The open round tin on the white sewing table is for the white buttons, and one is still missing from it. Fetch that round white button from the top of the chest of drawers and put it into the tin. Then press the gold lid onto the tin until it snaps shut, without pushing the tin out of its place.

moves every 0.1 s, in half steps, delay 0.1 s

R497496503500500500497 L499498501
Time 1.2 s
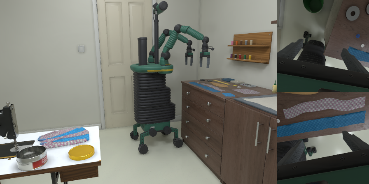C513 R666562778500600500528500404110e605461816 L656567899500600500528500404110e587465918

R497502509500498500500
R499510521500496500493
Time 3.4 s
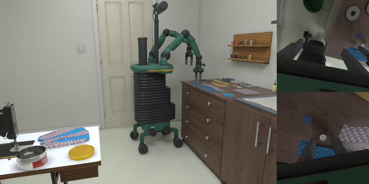C513 R669609841500600500562500421044e627474835 L656567898500600500528500404110e587465918

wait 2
R499494501
R496494502
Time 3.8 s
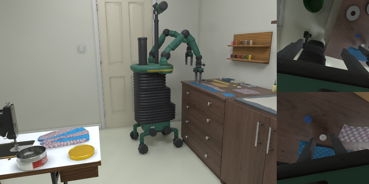C513 R669609841500600500562500421044e627474834 L656567899500600500528500404110e587465918

R496494502
hold
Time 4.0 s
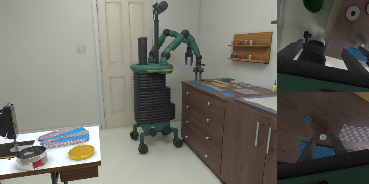C513 R669608841500600500562500421044e627474834 L656567899500600500528500404110e587465918

hold
R499500501499500499497
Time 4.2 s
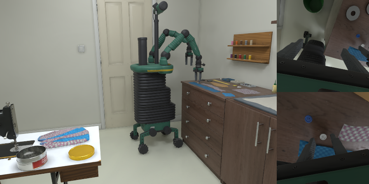C513 R669608841500600500562500421044e627474835 L656567899500600500528500404110e587465918

R499508501
R497518500500498500497
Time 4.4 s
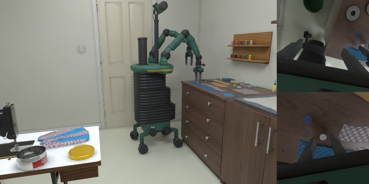C513 R669609841500600500562500421041e627474835 L656567898500600500528500404110e587465918

R497524500
R499524501
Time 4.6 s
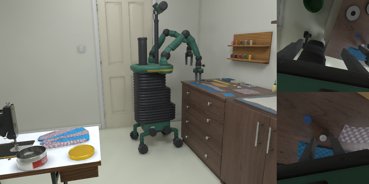C513 R669611841500600500562500422038e629475835 L656567899500600500528500404110e587465918

R499514501
hold
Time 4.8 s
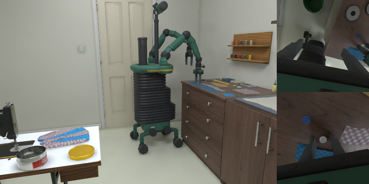C513 R669614841500600500562500422038e630477835 L656567898500600500528500404110e587465918

hold
R497498500500500500479
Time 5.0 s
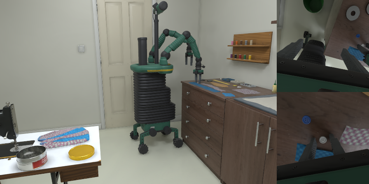C513 R669614841500600500562500422038e631477835 L656567899500600500528500404110e587465918

hold
hold
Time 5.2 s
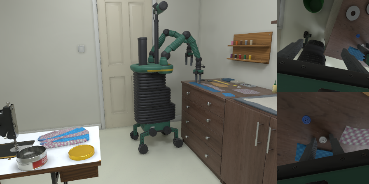C513 R669614841500600500562500422028e631477835 L656567899500600500528500404110e587465918

hold
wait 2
R499484501 L495502512500508500500
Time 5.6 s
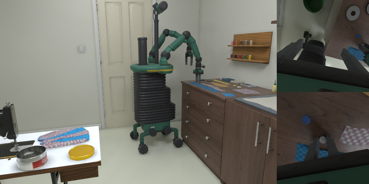C513 R669614841500600500562500422021e631477835 L656567899500600500528500404110e587465918

R497468503 L488506524500520500493
R495448512500496500500 L477512542500534500500
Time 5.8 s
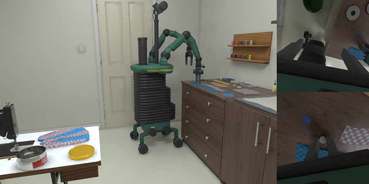C513 R669613841500600500562500422021e630477835 L655568899500600500526500403110e587465918

R490438523500490500500 L472518556499544499494
R482446540500474500500 L470520565499552499500
